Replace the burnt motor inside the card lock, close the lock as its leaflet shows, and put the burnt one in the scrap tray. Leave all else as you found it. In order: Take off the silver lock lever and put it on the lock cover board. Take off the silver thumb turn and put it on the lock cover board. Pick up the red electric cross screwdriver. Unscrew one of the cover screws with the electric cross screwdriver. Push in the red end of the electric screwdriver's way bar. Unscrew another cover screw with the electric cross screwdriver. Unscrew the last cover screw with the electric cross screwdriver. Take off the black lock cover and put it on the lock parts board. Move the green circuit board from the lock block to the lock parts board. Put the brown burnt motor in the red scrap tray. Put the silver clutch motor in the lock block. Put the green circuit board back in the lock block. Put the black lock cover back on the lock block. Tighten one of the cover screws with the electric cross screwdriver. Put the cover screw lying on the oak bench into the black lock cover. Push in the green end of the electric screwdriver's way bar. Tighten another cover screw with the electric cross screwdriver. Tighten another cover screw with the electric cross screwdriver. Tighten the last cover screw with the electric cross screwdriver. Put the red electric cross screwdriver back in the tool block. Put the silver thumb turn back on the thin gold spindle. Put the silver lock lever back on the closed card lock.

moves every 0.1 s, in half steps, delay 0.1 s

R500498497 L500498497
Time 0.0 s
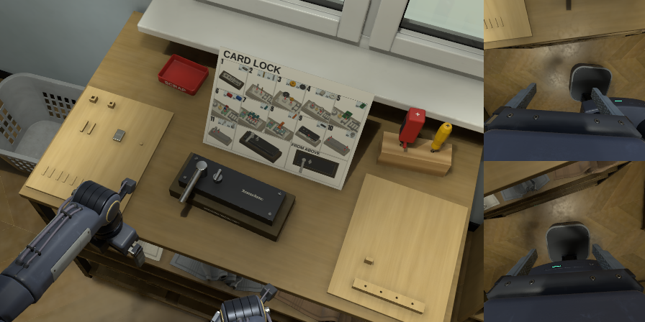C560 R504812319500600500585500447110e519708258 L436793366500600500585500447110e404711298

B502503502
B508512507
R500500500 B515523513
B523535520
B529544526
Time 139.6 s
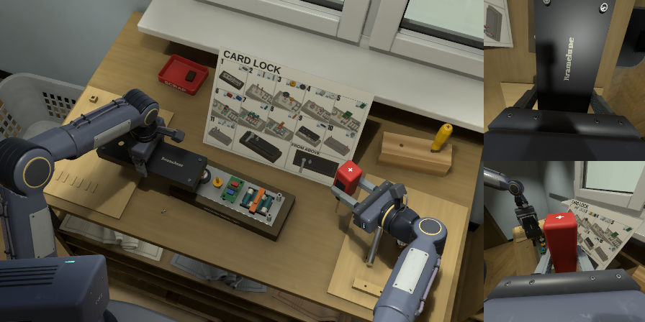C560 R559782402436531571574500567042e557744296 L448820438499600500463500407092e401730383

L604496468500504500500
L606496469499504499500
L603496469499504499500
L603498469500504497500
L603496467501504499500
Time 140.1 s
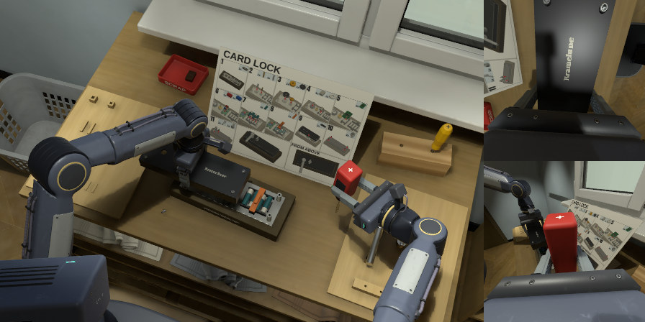C560 R559782402436531571574500567042e557744296 L476820430500600500460500408092e418734385

L597500469501504499500
L571518480
L542536488
L516534496
L503520497
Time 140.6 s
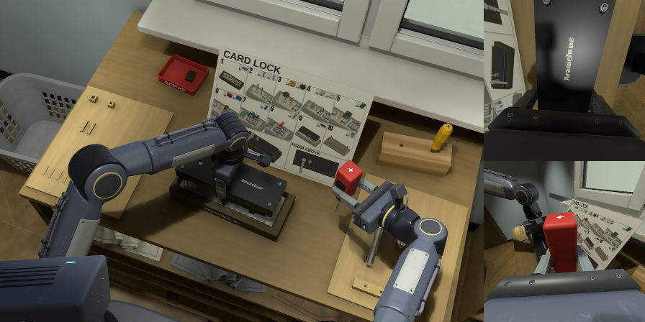C560 R560782402436531571574500567042e557744296 L497824424500600500458500409092e433742385

L496506499
hold
hold
L499496499
L499498499
L496508499
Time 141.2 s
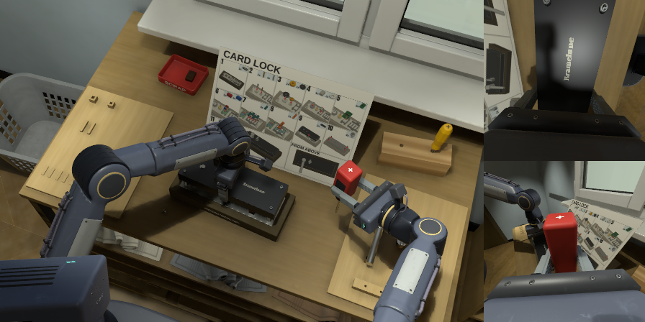C560 R559782402436531571574500567042e557744296 L498827424500600500458500409092e434743385

L494516500499500501500
L494516500
L497508500
L496504499
L496504499
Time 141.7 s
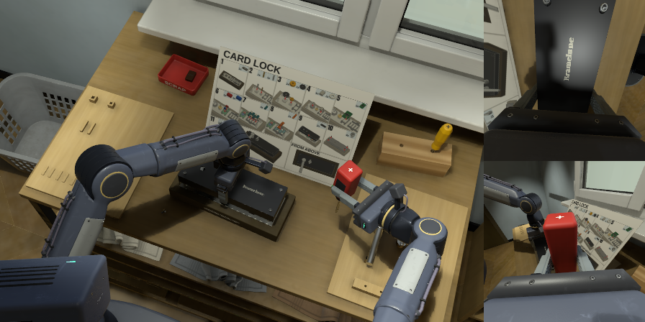C560 R559782402436531571574500567042e557744296 L498831424499600500458499409092e435744386

hold
L499498499
hold
L499496499
hold
L497504500
L497512500501500499500
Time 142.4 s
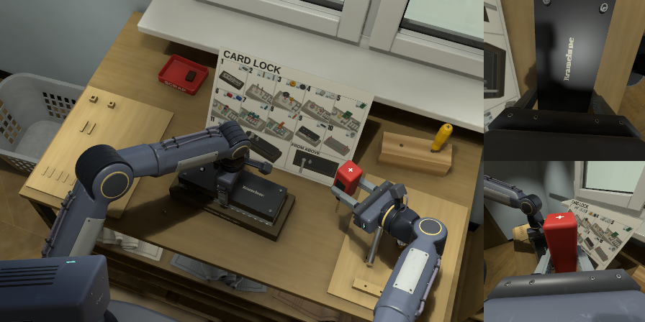C560 R559782402436531571574500567042e557744296 L497832424499600500458499409092e435744387

L496516499
L497514497
L499510499
L499506501
hold
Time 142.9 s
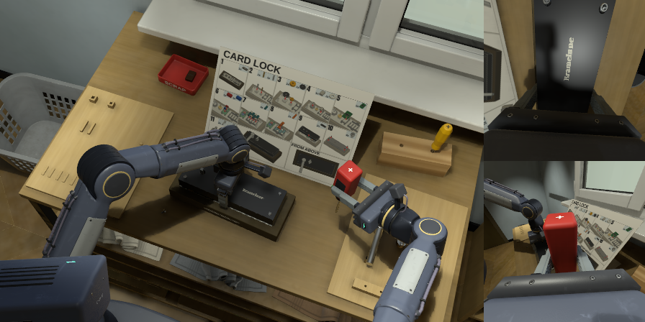C560 R559782402436531571574500567042e557744296 L497837424500600500458500409092e435746387

L494498500
hold
L496496496
L497496494
L500496494
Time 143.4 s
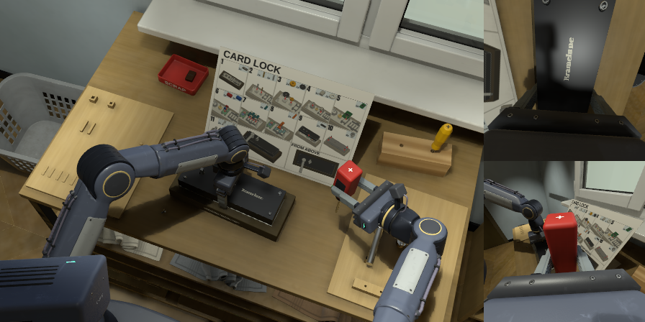C560 R559782402436531571574500567042e557744296 L497837424500600500458500409092e435746388

L501496496
L503496497
L501498499
L501498501
L500496503
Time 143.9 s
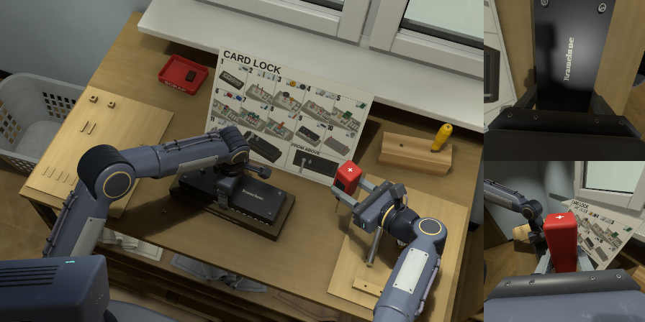C560 R559782402436531571574500567042e557744296 L497837424500600500458500409092e435746387

L499496501
hold
L497498497
L497500497
L497502497
hold
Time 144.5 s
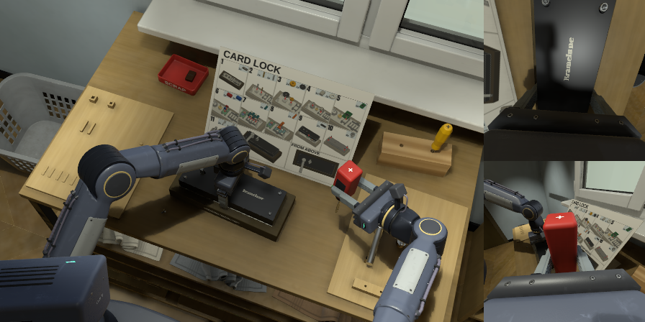C560 R559782402436531571574500567042e557744296 L497837424500600500458500409092e436746388

hold
L497500500501500499518
hold
hold
hold
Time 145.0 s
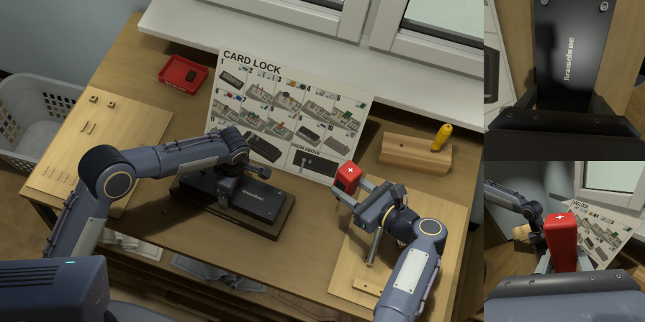C560 R559782402436531571574500567042e557744296 L497838424500600500458500409092e436746388

hold
L497498497
L497496497
hold
hold
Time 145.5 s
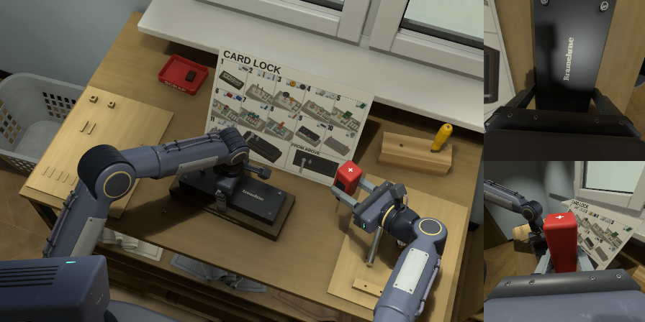C560 R559782402436531571574500567042e557744296 L497838424500600501458501409110e435746388

hold
L499488499
L499472499
L496444499
L491426497500496500460
L476428496500482500460
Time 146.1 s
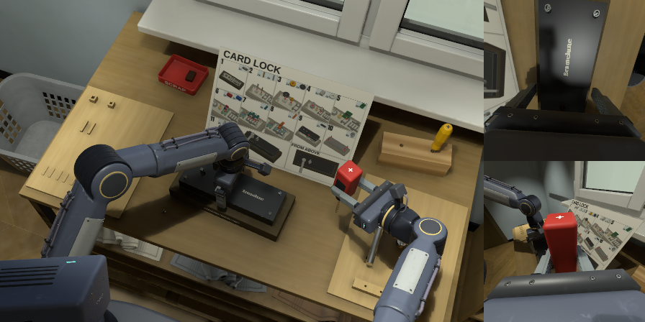C560 R559782402436531571574500567042e557744296 L497830424500600501458501409110e434744386

L459448493500470500460
L449474492500464500460
L446488489500460500460
L448498488499460501460
L448498491500460500460
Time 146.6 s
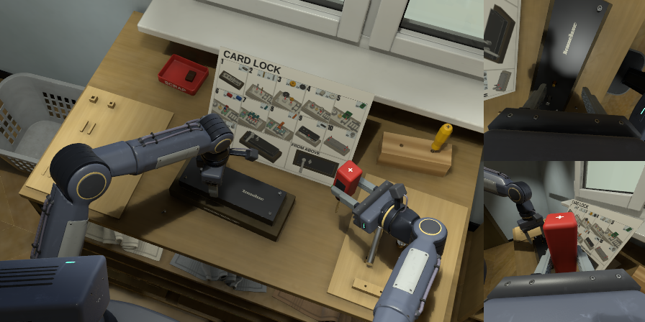C560 R559782402436531571574500567042e557744296 L487821422500600501485501401070e426735382

L448500491500462500460
L446500492500462500466
L446500492500460500500
L448498491500460500500
L446498489500462500500
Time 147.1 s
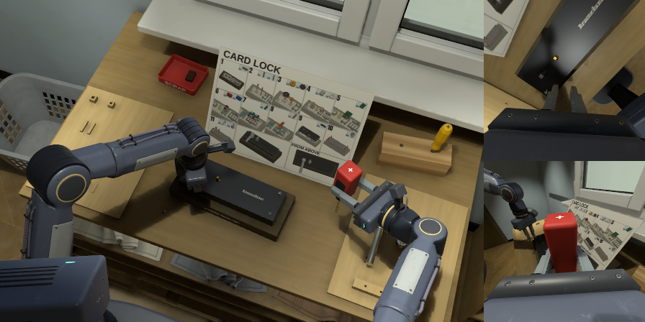C560 R559782402436531571574500567042e557744296 L474821420500600501521501402023e418729377

L448500491499462499500
L445502491499460499500
L446504492500460500500
L448508491500460500500
L450518491500462500500
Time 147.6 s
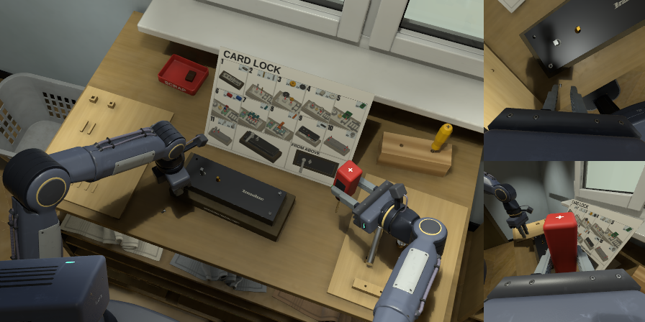C560 R559782402436531571574500567042e557744296 L461822418500600501553500415023e410724372

L453544491500466500500e501498496
L462566493500472500500
L477578495
L490574499500494500500
L497554500
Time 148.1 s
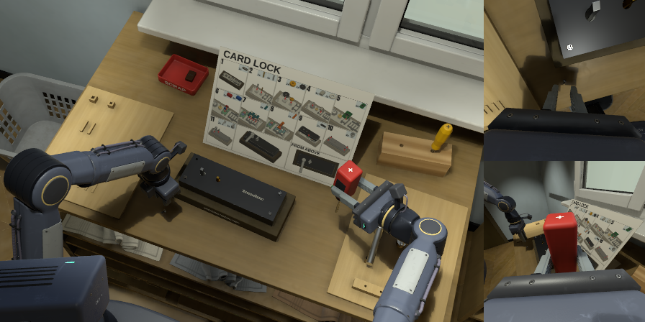C560 R559782402436531571574500567042e557744296 L452836416500600500571500430023e411725373

L499534499
L499512499
hold
hold
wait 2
L499518499500504500495
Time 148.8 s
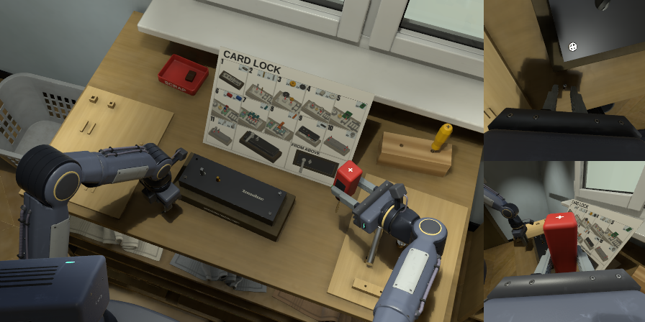C560 R559782402436531571574500567042e557744296 L452843416500600500571500430023e414728376

L501534499499508501500
L501536499499508501500
L500522500500506500505
L499516499
L499514499
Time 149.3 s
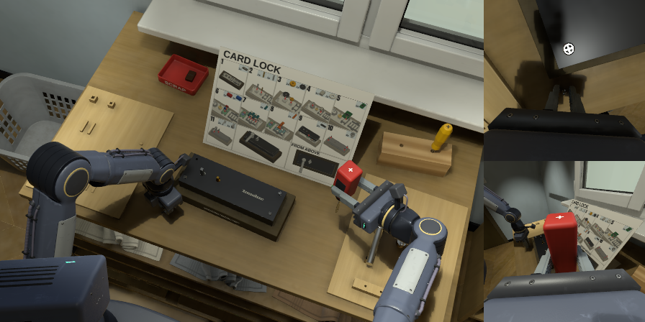C560 R559782402436531571574500567042e557744296 L452849416499600500568500426018e417731380

L499510499
hold
hold
L497498500499500499481
hold
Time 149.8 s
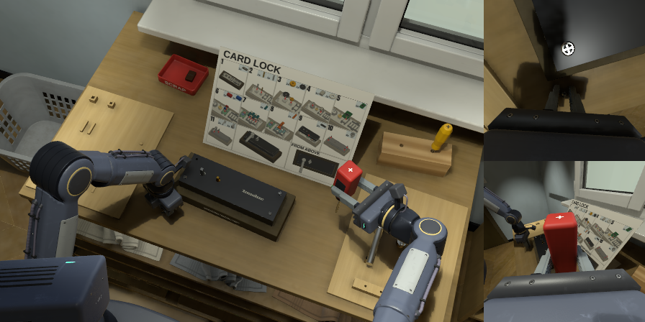C560 R559782402436531571574500567042e557744296 L453851416499600500568500426018e418732381

hold
hold
hold
hold
hold
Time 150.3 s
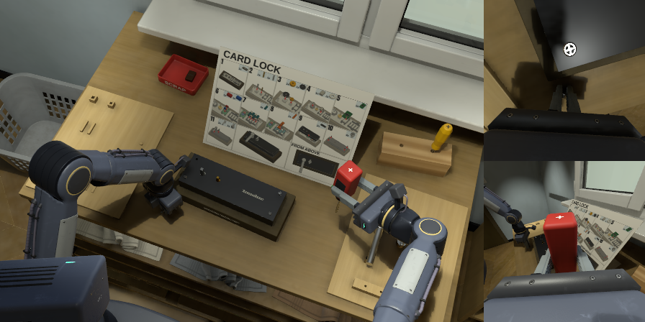C560 R559782402436531571574500567042e557744296 L453851416500600499568500426008e418732381

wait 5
L499490499
L499476499
L499450499
L497428500
L497406500501500499500
L500402500503500497500
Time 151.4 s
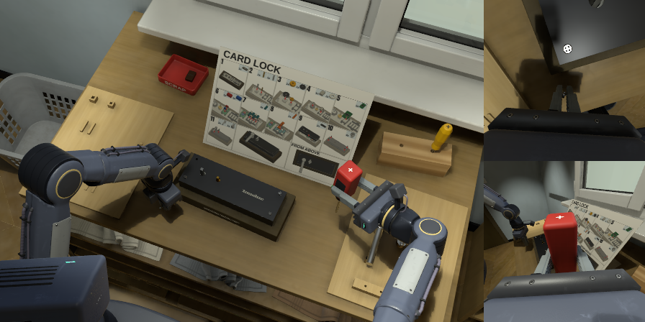C560 R559782402436531571574500567042e557744296 L453842416500600499568500426008e414728377

L509414511508504489500
L516442524514506477500
L522468532518508470500
L523484531520510469500
L523492531520510469500
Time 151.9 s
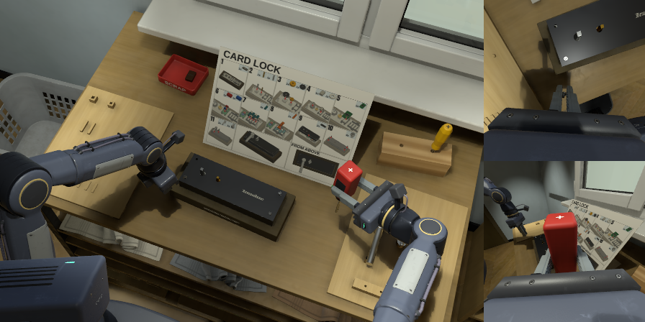C560 R559782402436531571574500567042e557744296 L456824421514599508565497424008e402722369

L523496531520508469500
L523496531521508467500
L524496529521508467500
L521496530521510467500
L521496530520510469500
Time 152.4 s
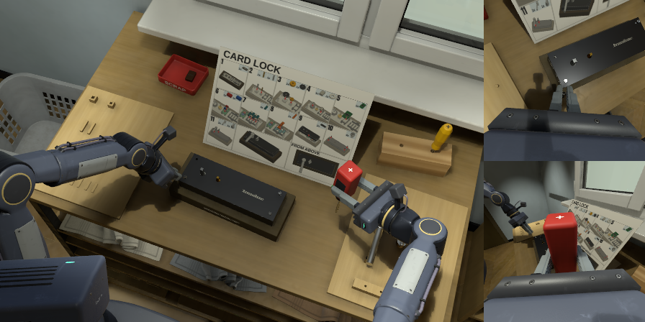C560 R559782402436531571574500567042e557744296 L462823429541588523557495418008e394723371

L521494530520508469500
L523494528520508469500
L521496527520510469500
L520494528520510469500
L520492528521508467500
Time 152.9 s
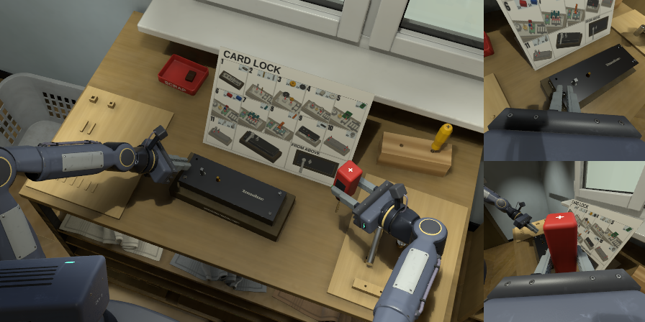C560 R559782402436531571574500567042e557744296 L469822436564569532549496413008e380732383

L520490528521508467500
L519492527520508469500
L517498525518508470500
L513512518515506476500
L509526511510504484500
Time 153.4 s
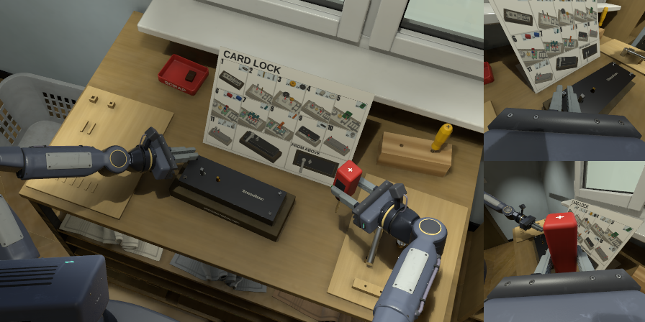C560 R559782402436531571574500567042e557744296 L474821444582544537542499409008e360759398

L504524504504502493500
L500518500
L499508499
hold
L500500497
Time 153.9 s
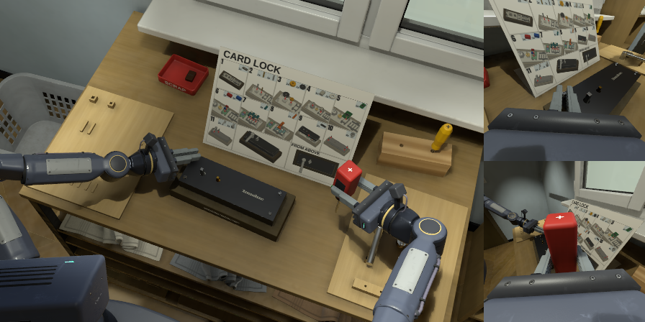C560 R559782402436531571574500567042e557744296 L475826446585536537540500408008e356773402

hold
hold
hold
L499502496503502491500
L499502496504502487500
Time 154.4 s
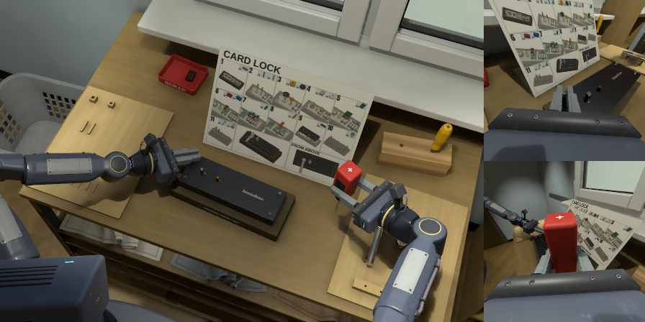C560 R559782402436531571574500567042e557744296 L475826445586536537540500408008e356773402

L497502497503500489500
hold
L500498497501500499500
L499498499
hold
